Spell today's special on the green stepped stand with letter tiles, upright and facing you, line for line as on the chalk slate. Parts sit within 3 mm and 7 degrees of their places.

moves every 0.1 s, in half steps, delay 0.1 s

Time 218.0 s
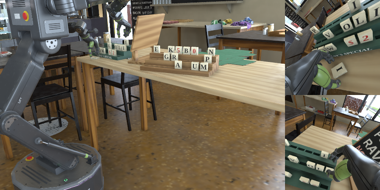C519 R464548715477592531580499560031t515524624i524570625m506570625r490540566l478539560e482483615 L412578722500600500462500407062t515491624i524415625m507414625r490460566l479461560e328530716

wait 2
Lt500497500i500503500m500503500
L497502500501502499500t500495500i500505500m500505500
L497506500501504499500
L496508498t500496500i500505500m500505500
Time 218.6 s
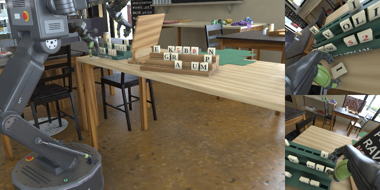C519 R464548715477592531580499560031t515524624i524570625m506570625r490540566l478539560e482483615 L412579722500600500462500408057t515489624i524417625m507417625r490460566l479461560e328530716

L497510500500502500500t500496500m500504500
L499510499t500496500m500502500r500500499l500500499
L499508499t500499500m500502500r499500500
L500506497t500496500i499503500m500503500r500500499
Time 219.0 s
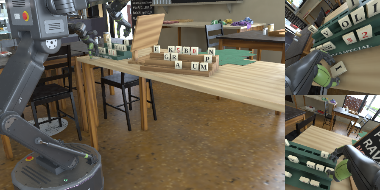C519 R464548715477592531580499560031t515524624i524570625m506570625r490540566l478539560e482483615 L412581722500600500460500408048t515484625i524422626m507422625r490460566l479461560e327531716

L499504499t499500500i500501500m500501500r500500501
L499504499t499500500
L499506499t500501500i500499500l500500501
L500506497
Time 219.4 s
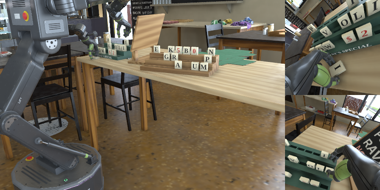C519 R464548715477592531580499560031t515524624i524570625m506570625r490540566l478539560e482483615 L412583722500600500460500408044t515483625i524424626m507424625r490460566l479461559e327531715

L499498499
Lt501501500r500500499
hold
hold
